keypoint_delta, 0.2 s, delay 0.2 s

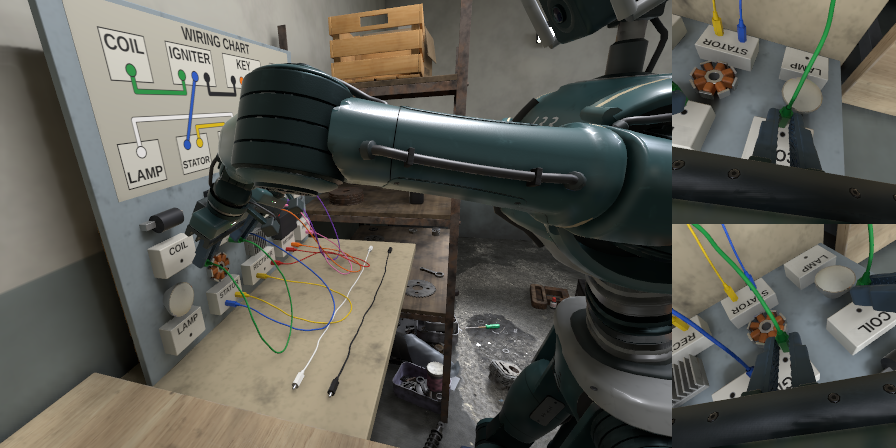R -228 246 688, -63 76 -15, -29 -41 -86, 13. L -266 249 579, -54 82 20, -31 3 -95, 13. Base. Camera 471, -2 32 95, 100 6 0

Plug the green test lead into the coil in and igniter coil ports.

R500500501497495489504505511 L501500500503500512495501488
